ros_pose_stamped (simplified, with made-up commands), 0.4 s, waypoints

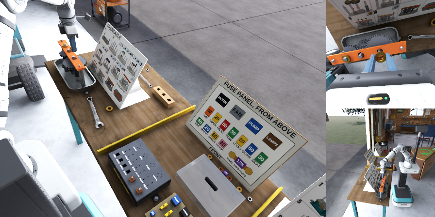R 491 -470 218, 0 1 -100, -96 27 0, 29. Base. Camera -419 -83 774, 42 -56 -71, -71 -69 13
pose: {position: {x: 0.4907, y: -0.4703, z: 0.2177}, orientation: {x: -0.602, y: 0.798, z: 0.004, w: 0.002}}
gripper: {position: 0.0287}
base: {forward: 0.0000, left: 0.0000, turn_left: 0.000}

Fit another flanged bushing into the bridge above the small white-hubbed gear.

pose: {position: {x: 0.5694, y: -0.4726, z: 0.2014}, orientation: {x: -0.645, y: 0.764, z: 0.000, w: 0.001}}
gripper: {position: 0.0000}
